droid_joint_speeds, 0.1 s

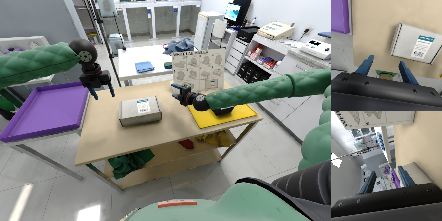R joints 91 65 -121 131 -28 -42 -156, 708 -212 973, 87 44 -20, -20 -4 -98, 60. L joints 91 49 -87 120 91 -92 71, 661 162 1049, 0 0 -100, -1 -100 0, 70. Torso joints 685. Base. Head -14 47. Camera 139 -20 1443, 66 -16 -74, -24 -97 0

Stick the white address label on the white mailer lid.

[0.00, 0.00, 0.00, 0.00, 0.00, 0.00, 0.00, 0.45, 0.00, 0.02, 0.01, 0.00, 0.00, -0.01, -0.02, 0.36, 0.000, 0.000, 0.000, 0.00, 0.00, 0.00]
